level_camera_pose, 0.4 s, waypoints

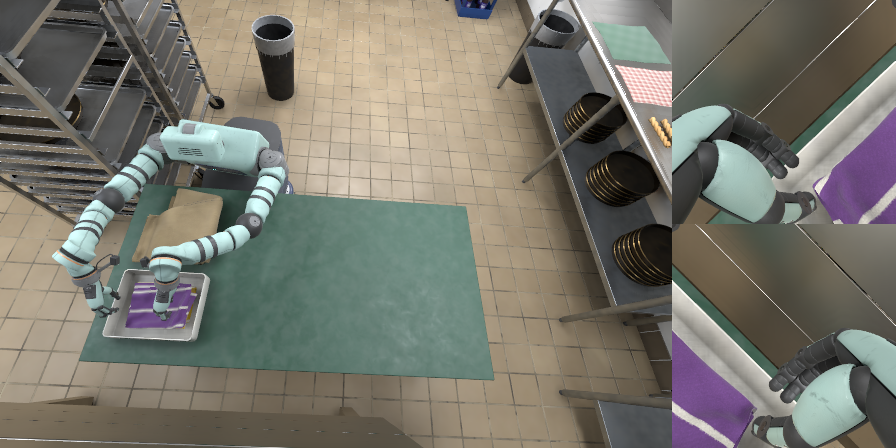R -629 1003 179, 12 99 -1, 5 -1 -100, 23, tips 13 22 104, 18 57 105, 4 57 105. L -466 1003 172, -13 99 0, 12 1 99, 23, tips 13 -22 104, 18 -56 105, 3 -57 105. Base. Camera 1147, 6 90 43, 100 -7 0
R343751295512599499505499400023t500500500i500500500m500500500 L384751293487599500512501599023t500500500i500500500m500500500 B500500500

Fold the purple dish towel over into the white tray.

R343736328512598514505514401022i500500499 L386736326489598515512486598022m500499500
